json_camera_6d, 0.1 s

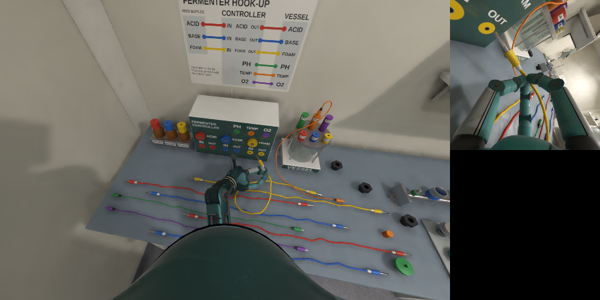R 161 96 702, 93 -15 35, 38 33 -86, 0, tips 0 -5 152, 10 6 153, -6 3 152. Base. Camera 695, 0 -61 -79
{"arm": {"position": [0.161, 0.096, 0.702], "rotation": [-0.012, -0.931, -0.364, 0.380, 0.332, -0.863], "gripper": 0.000, "thumb": [0.000, -0.005, 0.152], "index": [0.010, 0.006, 0.153], "middle": [-0.006, 0.003, 0.152]}, "base": [0.000, 0.000, 0.000]}

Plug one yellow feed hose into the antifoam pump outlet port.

{"arm": {"position": [0.172, 0.104, 0.733], "rotation": [-0.026, -0.928, -0.372, 0.353, 0.339, -0.872], "gripper": 0.023, "thumb": [0.000, 0.016, 0.138], "index": [-0.017, -0.010, 0.133], "middle": [0.021, -0.012, 0.130]}, "base": [0.000, 0.000, 0.000]}
